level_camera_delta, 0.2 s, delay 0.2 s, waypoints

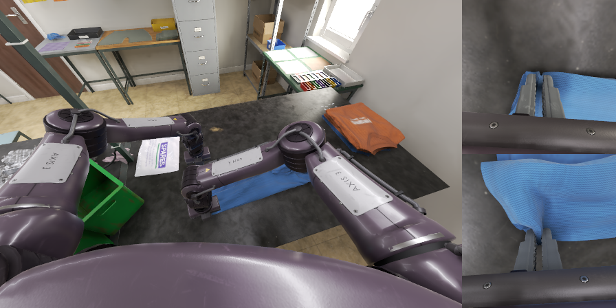R -98 674 175, 0 100 0, 95 0 31, 6. L -153 673 407, 0 100 0, 96 0 27, 7. Base. Head 4 54. Camera 692, 0 81 59, 100 0 0

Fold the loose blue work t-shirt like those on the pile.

R505476501499500500499 L503478501499499499499 B500499500 E499496
